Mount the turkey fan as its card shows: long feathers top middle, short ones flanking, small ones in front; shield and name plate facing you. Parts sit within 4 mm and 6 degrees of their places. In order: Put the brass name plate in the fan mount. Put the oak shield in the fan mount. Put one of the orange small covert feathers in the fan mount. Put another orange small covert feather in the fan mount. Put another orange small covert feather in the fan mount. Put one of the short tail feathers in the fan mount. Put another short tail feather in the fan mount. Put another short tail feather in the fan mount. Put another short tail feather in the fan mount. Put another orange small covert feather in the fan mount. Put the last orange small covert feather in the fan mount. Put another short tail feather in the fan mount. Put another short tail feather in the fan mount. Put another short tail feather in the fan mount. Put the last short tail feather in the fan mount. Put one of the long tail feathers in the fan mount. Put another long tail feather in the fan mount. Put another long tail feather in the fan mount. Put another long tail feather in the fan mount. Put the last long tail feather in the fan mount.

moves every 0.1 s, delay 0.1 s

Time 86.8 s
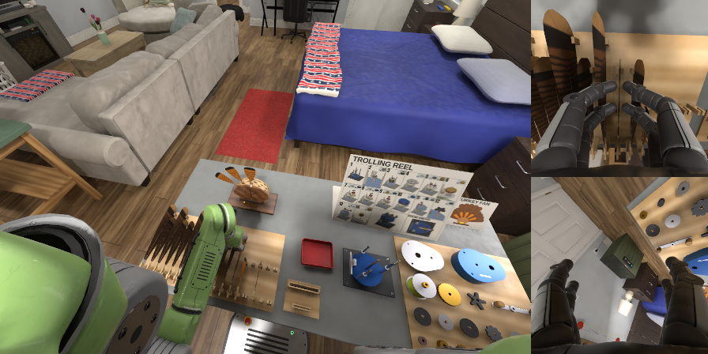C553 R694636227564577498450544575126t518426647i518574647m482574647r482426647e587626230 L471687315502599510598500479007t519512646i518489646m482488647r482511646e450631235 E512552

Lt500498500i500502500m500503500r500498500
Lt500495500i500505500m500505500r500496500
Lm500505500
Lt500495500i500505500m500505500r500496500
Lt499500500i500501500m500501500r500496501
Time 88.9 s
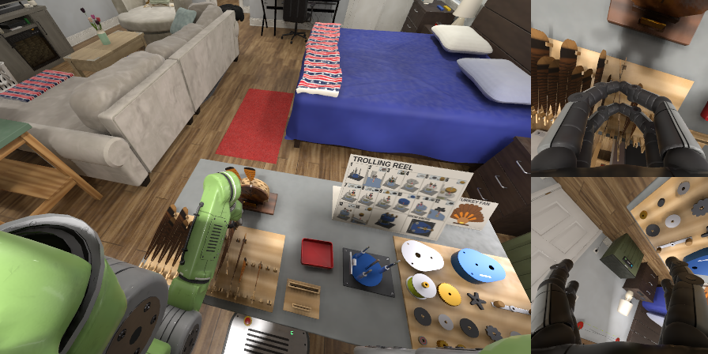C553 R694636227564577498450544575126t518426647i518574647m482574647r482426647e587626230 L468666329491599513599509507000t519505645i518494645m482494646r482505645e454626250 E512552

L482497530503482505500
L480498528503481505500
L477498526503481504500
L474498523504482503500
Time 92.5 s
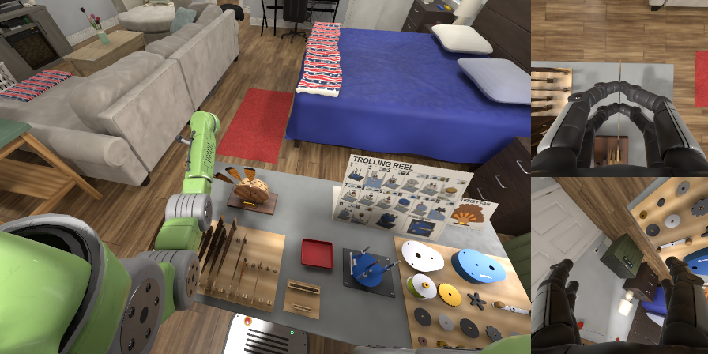C553 R694635227564577498450544575126t518426647i518574647m482574647r482426647e587626230 L426664391459591509522501598000t519505645i518494645m482494646r482505645e453617309 E512552

L510501501
L508502498
L506502496t500470479r500458464
L505502496
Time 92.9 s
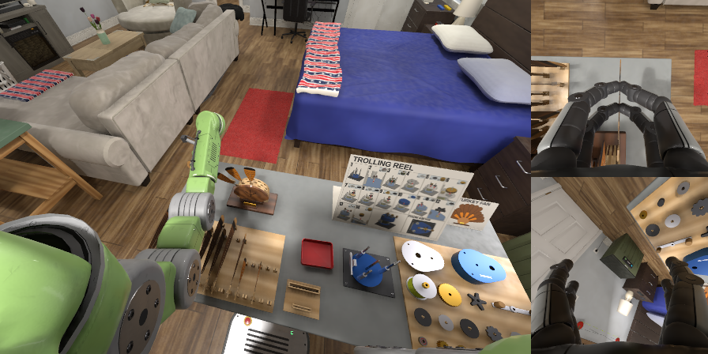C553 R694636227564577498450544575126t518426647i518574647m482574647r482426647e587626230 L430665392459591509522500598000t519505645i518494645m482494646r482505645e455616309 E512552

hold
hold
hold
L501500498500500499500
L502501497
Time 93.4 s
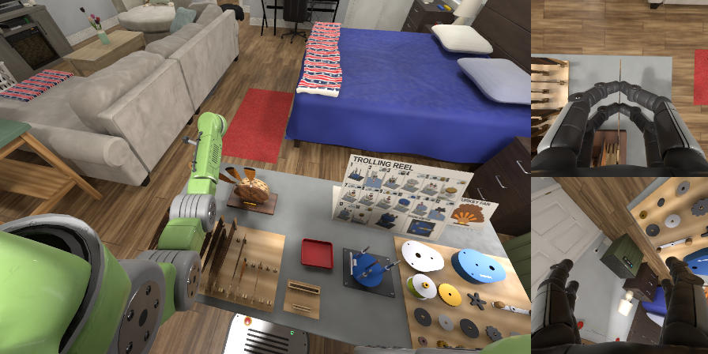C553 R694635227564577498450544575126t518426647i518574647m482574647r482426647e587626230 L431665391459591509522500598000t519505645i518494645m482494646r482505645e455617309 E512552

L503501498
L503501498
L505502498
L507502497
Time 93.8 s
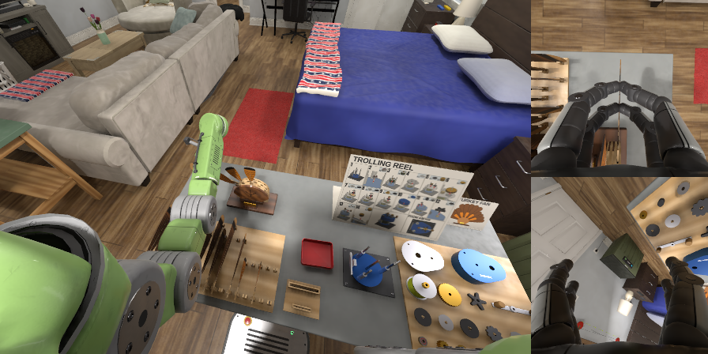C553 R694635227564577498450544575126t518426647i518574647m482574647r482426647e587626230 L433666390460591509522500598000t519505645i518494645m482494646r482505645e456618308 E512552

hold
hold
L499500499
hold
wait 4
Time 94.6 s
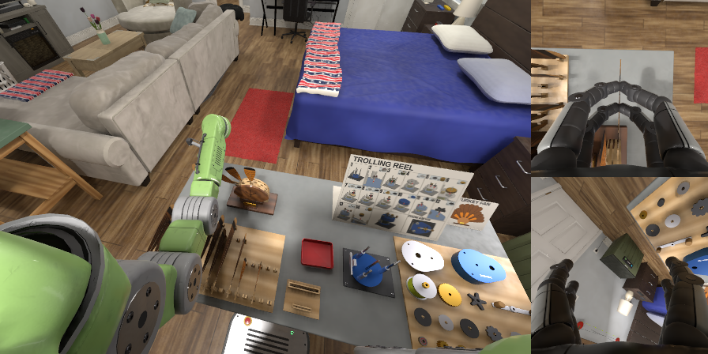C553 R694635227564577498450544575126t518426647i518574647m482574647r482426647e587626230 L435666390460591509522500598000t519505645i518494645m482494646r482505645e457618308 E512552

hold
L504501497
L508502496
L509503497
L509503497
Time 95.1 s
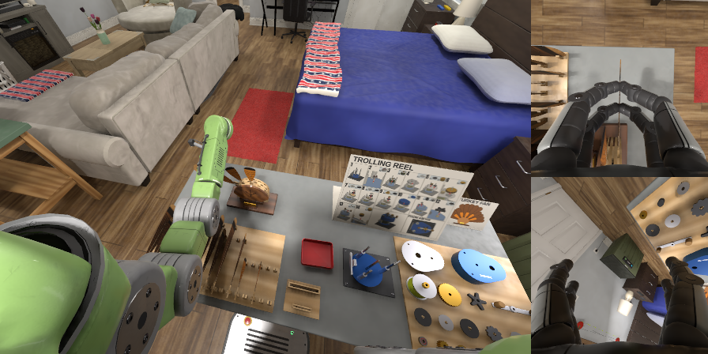C553 R694635227564577498450544575126t518426647i518574647m482574647r482426647e587626230 L437667389460591509522500598000t519505645i518494645m482494646r482505645e458619307 E512552

L507502497
L505501498
L504502498
hold
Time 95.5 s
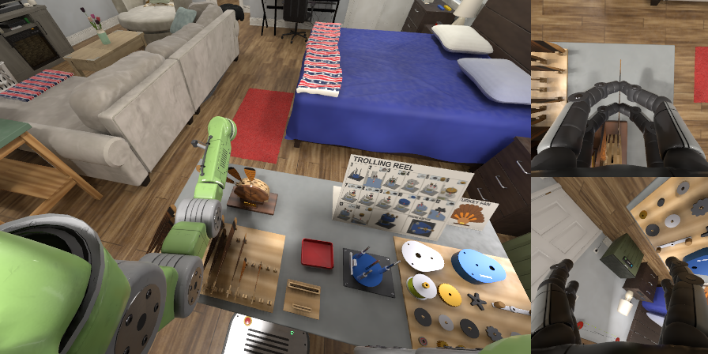C553 R694635227564577498450544575126t518426647i518574647m482574647r482426647e587626230 L439668389459591509522500598000t519505645i518494645m482494646r482505645e459619307 E512552

hold
hold
L502500499t500477486i499535476m499536474r499465475
L500500499t500492496i500513494m500514493r500487493
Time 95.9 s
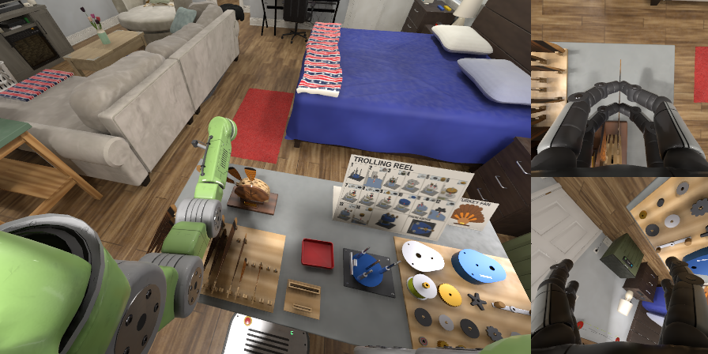C553 R694635227564576498450544575126t518426647i518574647m482574647r482426647e587626230 L440668389460591509522500598000t519505645i518494645m482494646r482505645e459619307 E512552

L500500499t500501500i500500501m500500501r500500501
L500498498t500501500i500499500m500499500r500501500
L502492498t500501500i500498500m500499500r500501500
L504486497t500501499i500498499m500499499r500501499
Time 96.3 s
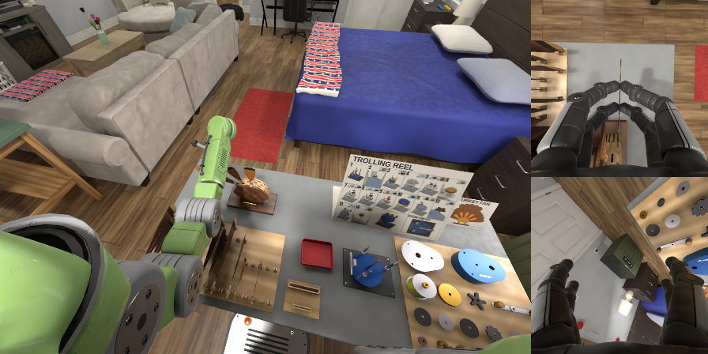C553 R694635227564577498450544575126t518426647i518574647m482574647r482426647e587626230 L439667389460591509522500598000t519508646i518492647m482492647r482508646e459619307 E512552

L505480496500501500500t500503499i500497499m500497499r500503499
L504478493499503500500
L502481486498505499500t500503501i500497500m500496500r500503500
L500486479498508498500t500502501r500503501
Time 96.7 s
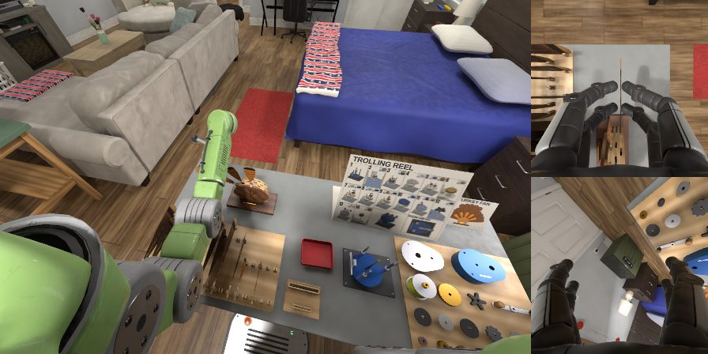C553 R694636227564577498450544575126t518426647i518574647m482574647r482426647e587626230 L441659387460591510525500597005t519510645i518489645m482490646r482510645e459617305 E512552

L500491471497512498500t500502501i500498501
L502495466496514498500r500502501
L507499464495516498500t500501501m500499501
L511502465495517498500m500499500
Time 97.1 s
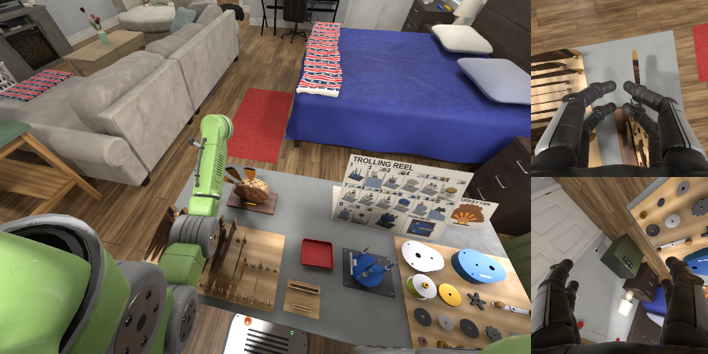C553 R694635227564577498450544575126t518426647i518574647m482574647r482426647e587626230 L443656375465593513542503591009t519512646i518487646m482487646r482513646e458620295 E512552

L514505468494518498500i500499500
L516507469494518497500
L518508471494518497500
L519509471495518498500
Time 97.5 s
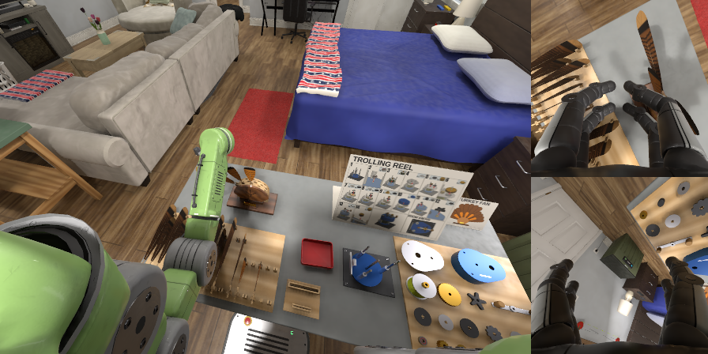C553 R694636227564577498450544575126t518426647i518574647m482574647r482426647e587626230 L450658361472595515565507576011t519513647i518487646m482487646r482513646e458623281 E512552

L519509472495518498500
L518508472494518497500
L518508472494518497500
L518509472495518497500
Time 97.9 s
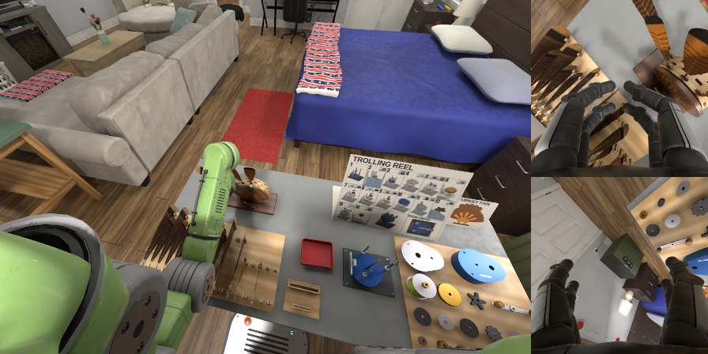C553 R694636227564577498450544575126t518426647i518574647m482574647r482426647e587626230 L459661350479597515583510555011t519513647i518486646m482487646r482513646e458625270 E512552

L516509472495518497500
L515509472494517496500
L514508472494517496500
L513508472495518496500t500499500i500502500m500502500r500499500
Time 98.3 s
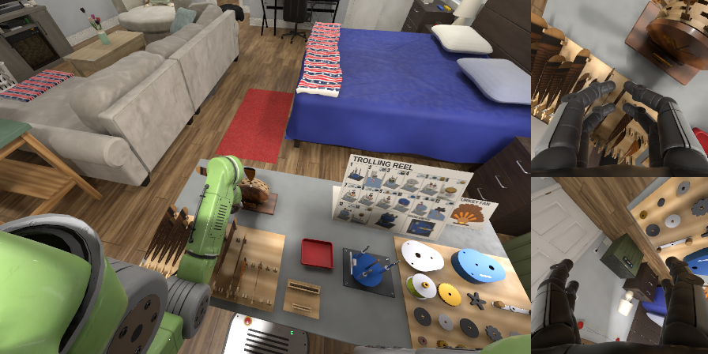C553 R694636227564577498450544575126t518426647i518574647m482574647r482426647e587626230 L467665338487598512595509531011t519513647i518486646m482487646r482513646e457625260 E512552

L512509472495518496500t500496499i500504499m500504499r500495499
L512509473494518496500t500499500i500502500m500501500r500499500
L512509474494517497500
L511509476495515497500m500499501
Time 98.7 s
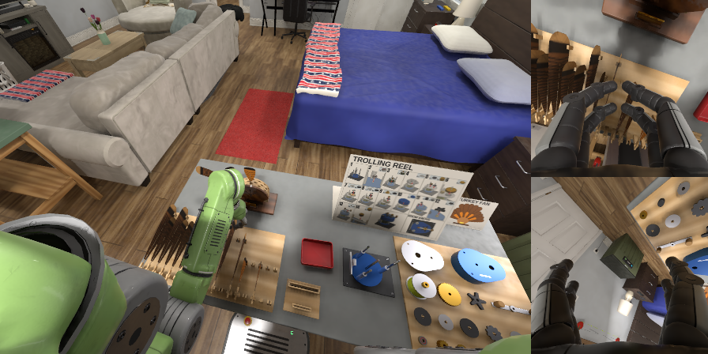C553 R694636227564577498450544575126t518426647i518574647m482574647r482426647e587626230 L473669326494600507600505504006t519511646i518489646m482489646r482510646e455625251 E512552

L509510478496513497500
L508511481496512497500
L506514484497511498500
L504517487497508498500m500501500
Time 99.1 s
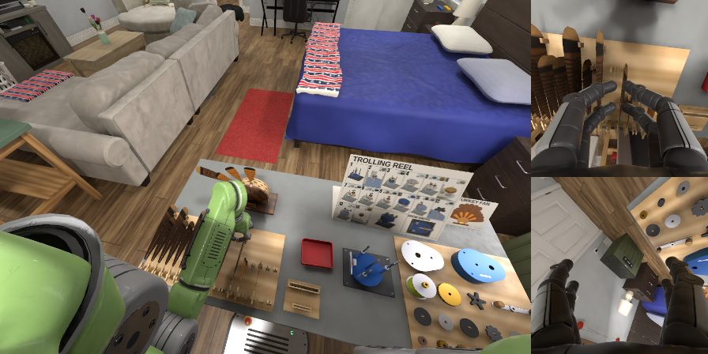C553 R694636227564577498450544575126t518426647i518574647m482574647r482426647e587626230 L477673318499600502599501484007t519512647i518488646m482488647r482512646e453625246 E512552

L502519492498505498500
L501518497
L499516499
L499512500
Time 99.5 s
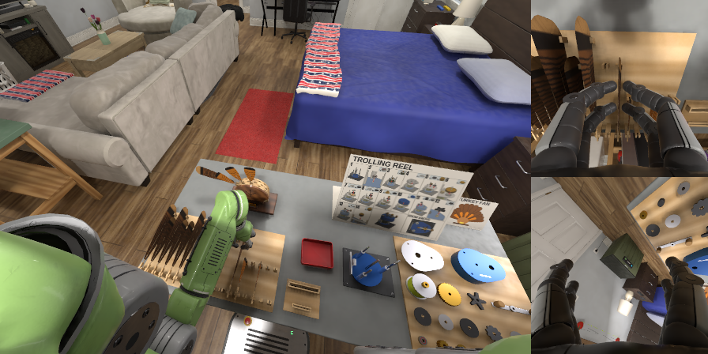C553 R694636227564577498450544575126t518426647i518574647m482574647r482426647e587626230 L479681315500600500597499478007t519512647i518488646m482489647r482512646e452628243 E512552

L498507501
hold
L499500500
hold
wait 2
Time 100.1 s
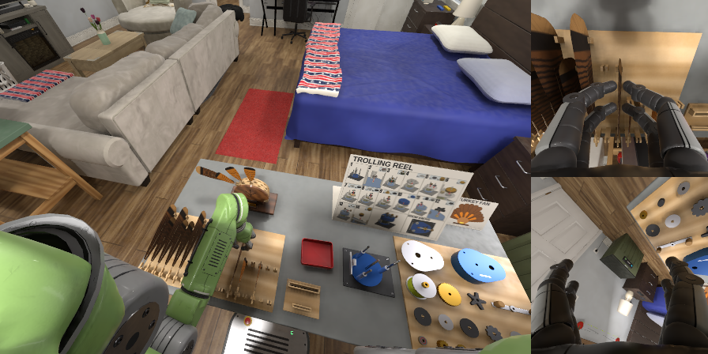C553 R694636227564577498450544575126t518426647i518574647m482574647r482426647e587626230 L479684315501600500598499478007t519512647i518488646m482489647r482512646e452629243 E512552

hold
L499502500500499501500
L499505500
L499508500
L498509500
L498508499
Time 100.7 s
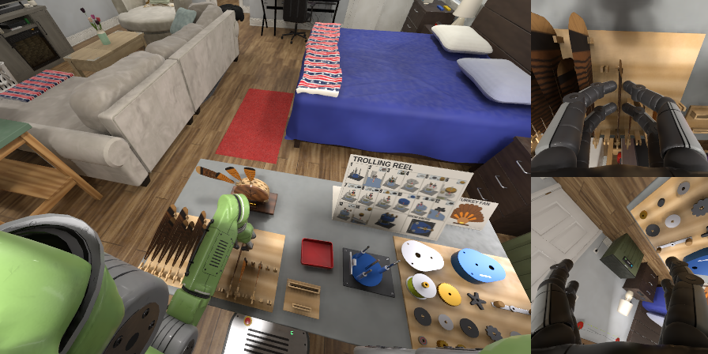C553 R694636227564577498450544575126t518426647i518574647m482574647r482426647e587626230 L479686315500600500598500479007t519512647i518488646m482489647r482512646e452630243 E512552

L498505500t500497500i500502500m500503500r500498500
L498503500t500495500i500504500m500505500r500496500
Lt500494500i500504500m500505500
Lt500495500i500504500m500505500r500495500
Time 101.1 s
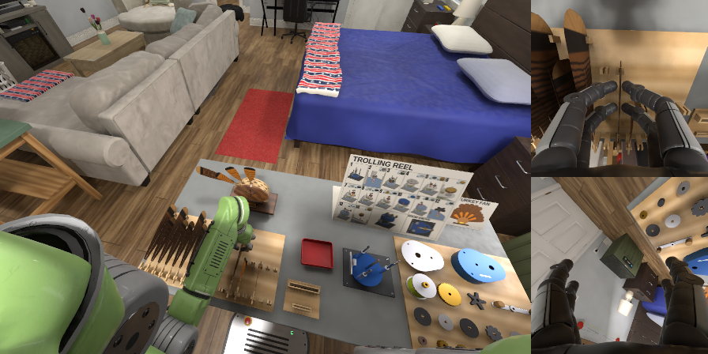C553 R694636227564577498450544575126t518426647i518574647m482574647r482426647e587626230 L478688315500600500598500479004t519509647i518490646m482491647r482510646e452631243 E512552

Lt500499499i500505500m500501499r500495500
Lt500492496i500510496m500512495r500491496
Lt500479488i500528483m500530481r500473483
Lt500468478i500541467m500543466r500460467
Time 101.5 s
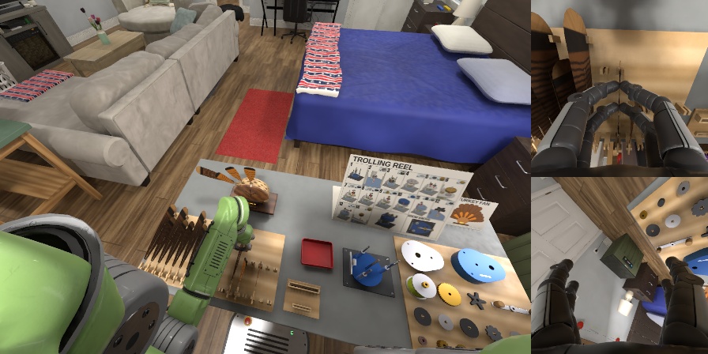C553 R694636227564577498450544575126t518426647i518574647m482574647r482426647e587626230 L478688315500600500598500479000t519507647i518493647m482492647r482507647e452631243 E512552

Lt500467475i500543462m500545461r500457463
L498496500t500467476i500543464m500544462r500458465
L499487500t500468477r500459466
L498480500501499500500m500544463
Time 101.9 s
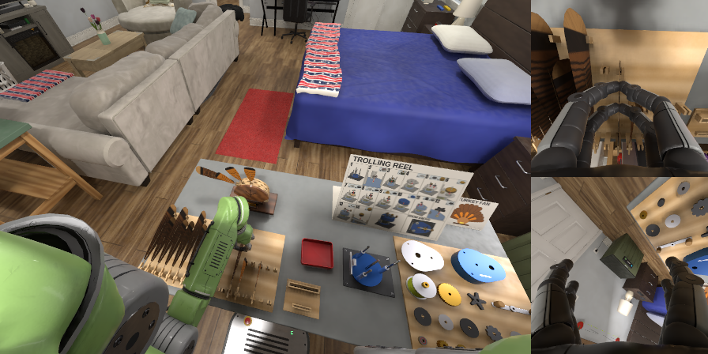C553 R694636227564577498450544575126t518426647i518574647m482574647r482426647e587626230 L478688315500600500598500479000t519505646i518494646m482494646r482505645e452631243 E512552

L497476502501498501500i500543464
L495475507501496502500
L491477512501493503500
L488478517502489503500
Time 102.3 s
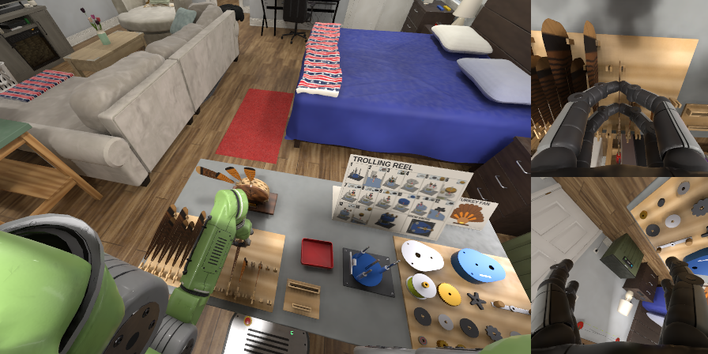C553 R694636227564577498450544575126t518426647i518574647m482574647r482426647e587626230 L477678317498600501598502482000t519505646i518494646m482494646r482505645e452627244 E512552

L485477521504487504500
L483477524504485506500
L482477526504483506500
L481478527505483506500
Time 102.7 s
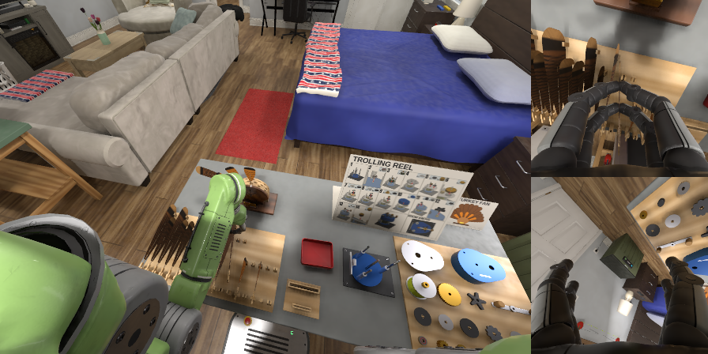C553 R694636227564577498450544575126t518426647i518574647m482574647r482426647e587626230 L471668325492600505600508500000t519505646i518494646m482494646r482505645e454624250 E512552

L480478526505483506500
L479479526505483506500
L476479525505483505500
L473480523506484504500
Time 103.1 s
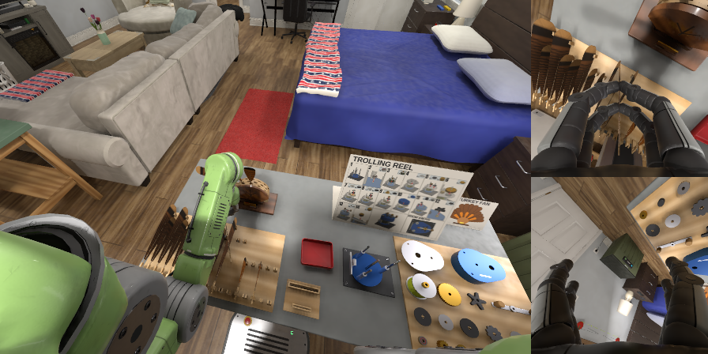C553 R694636227564577498450544575126t518426647i518574647m482574647r482426647e587626230 L463659337482598508595516526000t519505646i518494646m482494646r482505645e457621260 E512552

L470482520506484504500
L467483518507483504500
L466485517507483504500
L466487516507484504500
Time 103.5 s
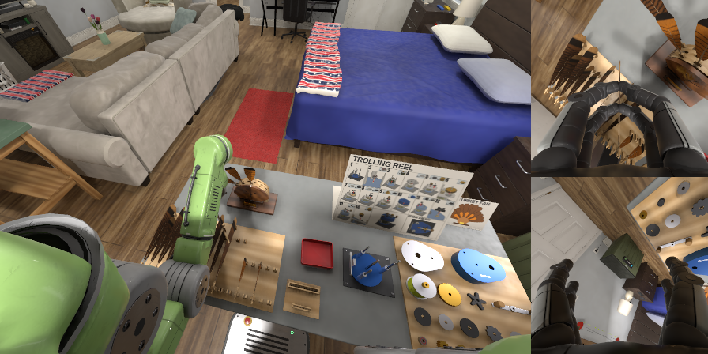C553 R694636227564577498450544575126t518426647i518574647m482574647r482426647e587626230 L450651346474596511585517550000t519505646i518494646m482494646r482505645e457618268 E512552

L466488515507484503500
L465489514508483503500
L464489514508483504500
L464489514507484504500
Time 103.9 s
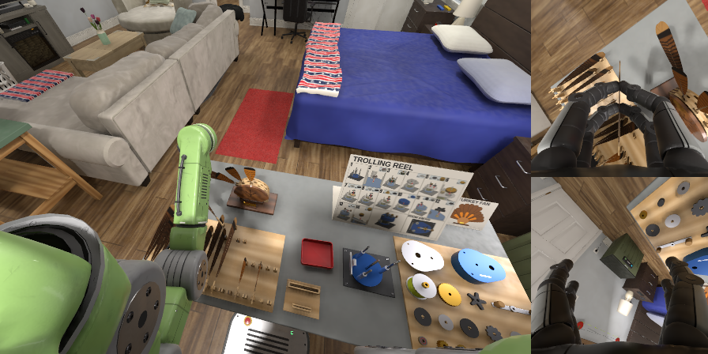C553 R694636227564577498450544575126t518426647i518574647m482574647r482426647e587626230 L436646353467593513569515571000t519505646i518494646m482494646r482505645e455618274 E512552

L465490514507484503500
L465491514507484503500
L465491514508484503500t499469478i500543463
L467492513507485503500
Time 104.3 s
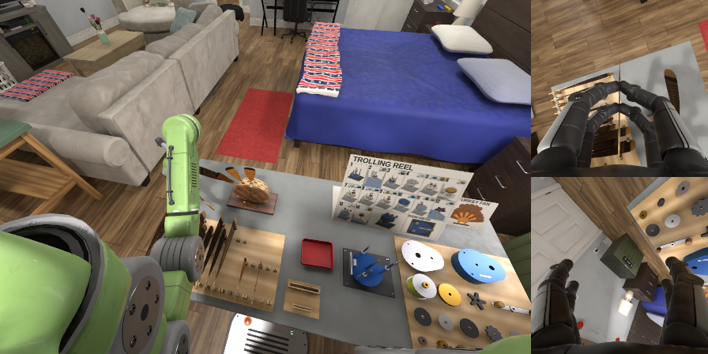C553 R694636227564577498450544575126t518426647i518574647m482574647r482426647e587626230 L421642359459590513549510587000t519505646i518494646m482494646r482505645e452617282 E512552

L471493511506486503500
L475494509505489503500
L480495507504491502500
L485496505504493501500
